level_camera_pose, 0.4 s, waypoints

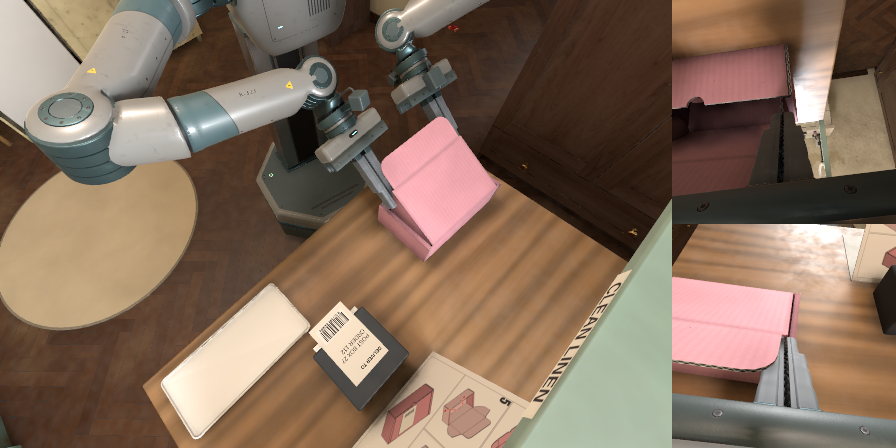R 77 538 316, 54 65 -53, -73 6 -68, 2. L 222 538 443, 50 56 -67, 78 5 62, 2. Base. Camera 633, -5 89 44, 100 6 0
R519635329554565447427506432002 L556634361550556433578505562002 B500500500

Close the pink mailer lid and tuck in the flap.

R522624325531589468429500430034 L560624358534583456580500561034
